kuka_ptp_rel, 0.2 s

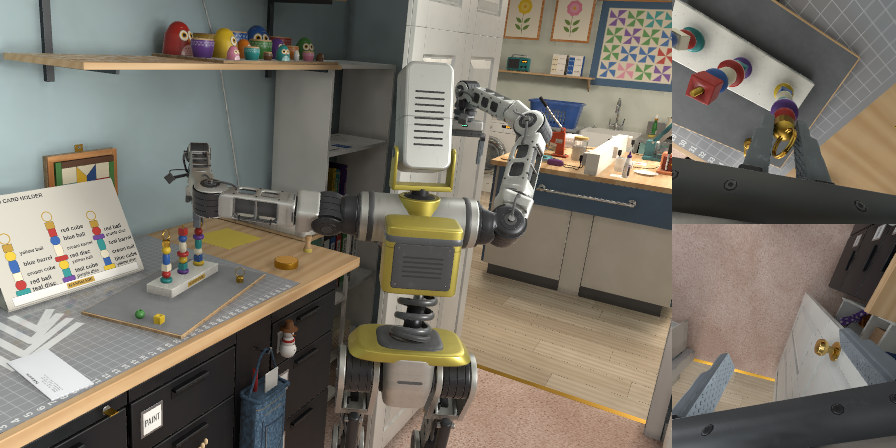R joints 144 20 -127 64 -41 102 -148, 471 -173 394, 0 0 -100, 0 100 0, 110. L joints 39 93 -27 77 89 -102 -107, 329 609 172, 0 0 -100, 100 -5 0, 21. Torso joints 424. Base. Camera -1425 215 719, 96 -1 -29, 1 -100 7

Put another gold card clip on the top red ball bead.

L: PTP_REL {A1 -0.24, A2 0.11, A3 0.11, A4 0.02, A5 0.16, A6 0.14, A7 -23.89}
L: GRIP(0.4)
